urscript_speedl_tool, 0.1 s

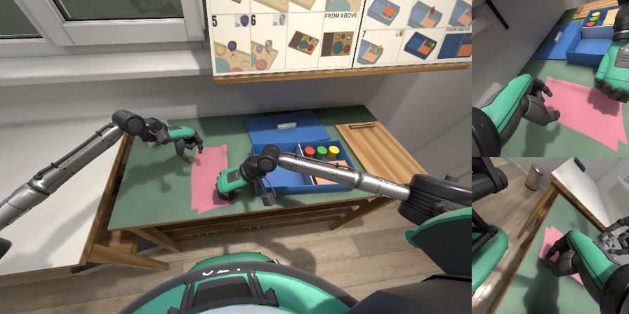R -16 543 227, -2 100 0, -99 -2 -11, 0, tips 17 41 123, 19 54 125, 6 45 63, -10 43 56, -22 42 51. L -136 462 344, 20 97 -16, -60 -1 -80, 21, tips 15 -22 125, 15 -72 125, 6 -43 74, -10 -40 66, -22 -39 59. Base. Head -8 49. Camera 568, 1 81 59, 100 -1 0

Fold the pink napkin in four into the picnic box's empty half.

speedl(in_tool([-0.002, 0.001, -0.017, 0.00, 0.00, 0.09]), a=5) # right
rq_move(255) # right
set_thumb([0.000, 0.000, 0.000]) # right
set_index([0.000, 0.000, 0.000]) # right
set_middle([0.000, 0.000, 0.000]) # right
set_ring([0.000, 0.000, 0.000]) # right
set_little([0.000, 0.000, 0.000]) # right
speedl(in_tool([0.000, 0.000, 0.000, 0.02, 0.00, -0.09]), a=5) # left
rq_move(197) # left
set_thumb([-0.002, 0.011, 0.000]) # left
set_index([0.002, -0.011, 0.000]) # left
set_middle([0.000, 0.000, 0.000]) # left
set_ring([0.000, 0.000, 0.000]) # left
set_little([0.000, 0.000, 0.000]) # left
set_base([0.000, 0.000, 0.00])
set_head([0.00, 0.00])
